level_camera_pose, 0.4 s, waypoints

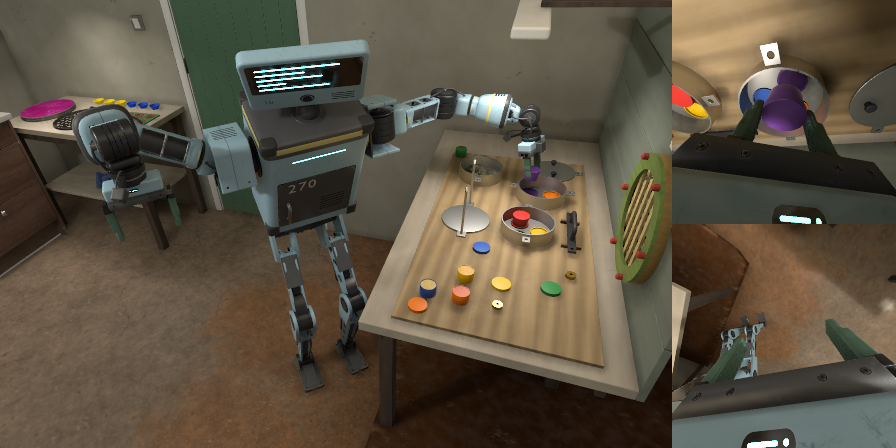R -450 545 788, 0 100 0, -92 0 -39, 110. L 679 855 1462, 17 97 -19, 72 1 69, 55. Base. Camera 973, -4 58 81, 100 7 0
R388636447500600500408500461110 L670714616517597481572501569055 B500500500

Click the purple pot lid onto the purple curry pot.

L670713617517597481571501570045
